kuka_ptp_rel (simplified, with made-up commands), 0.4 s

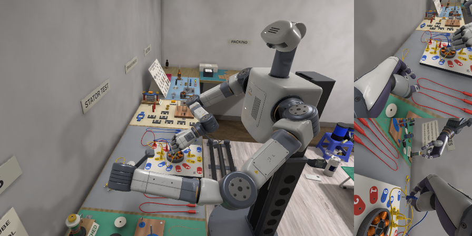R joints 51 24 -83 124 -4 -89 27, 481 -4 129, 57 -34 -74, 63 76 14, 0, tips 17 42 124, 16 63 126, 7 45 63, -10 43 56, -22 42 51. L joints 63 33 -49 55 102 -88 -36, 612 199 157, -43 -25 -87, -50 86 0, 8, tips 15 -30 125, 15 -63 125, 6 -43 74, -10 -40 66, -22 -39 60. Torso joints 718. Base. Camera 550 777 744, -9 -87 -48, -100 9 3

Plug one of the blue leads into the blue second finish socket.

R: PTP_REL {A1 -4.29, A2 -2.95, A3 -9.06, A4 -7.59, A5 -15.62, A6 -1.12, A7 4.27}
R: GRIP(0.6)
R: SET_thumb({thumb_x -0.7, thumb_y -2.3, thumb_z 0.9})
R: SET_index({index_x -1.2, index_y 1.0, index_z 0.4})
R: SET_ring({ring_x 0.1, ring_y -0.1, ring_z -0.9})
L: PTP_REL {A1 0.00, A2 -0.05, A3 0.03, A4 -0.36, A5 0.05, A6 -0.07, A7 -0.31}
L: GRIP(8.3)
